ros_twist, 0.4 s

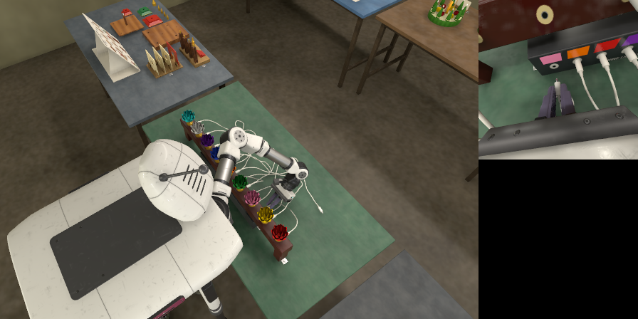R 576 60 842, -71 2 -71, 3 100 0, 10. Base. Camera 65 -448 2248, 32 47 -82, 81 -58 -2

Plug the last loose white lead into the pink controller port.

twist: {linear: {x: -0.003, y: 0.001, z: -0.007}, angular: {x: 0.00, y: 0.00, z: 0.00}}
gripper: {position: 0.000}
cmd_vel: {linear: {x: 0.000, y: 0.000}, angular: {z: 0.000}}
